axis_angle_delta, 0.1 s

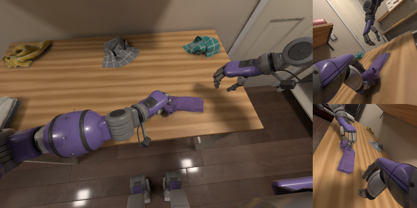R 412 -301 877, -1 0 -100, 53 84 0, 29, tips 15 25 124, 21 69 125, 4 69 125, -12 70 121. L 373 -62 829, 29 -32 -90, -59 68 -43, 11, tips 15 -33 125, 21 -59 126, 4 -59 126, -12 -54 121. Base. Head -6 63. Camera 146 -6 1300, 45 -4 -89, -10 -100 0

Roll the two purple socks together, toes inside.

right position: 0.0 0.0 0.0; gripper: 2.9; thumb: 0.0 0.0 0.0; middle: 0.0 0.1 0.0
left position: 0.0 -0.1 0.8; rotation: 0.67 0.64 -0.38 4.9; gripper: 0.7; thumb: 0.0 -0.2 0.0; index: 0.0 0.1 -0.1; middle: 0.0 0.2 0.0; ring: 0.0 0.1 0.0
base: 0.0 0.0 0.0
head: 0.0 -0.1
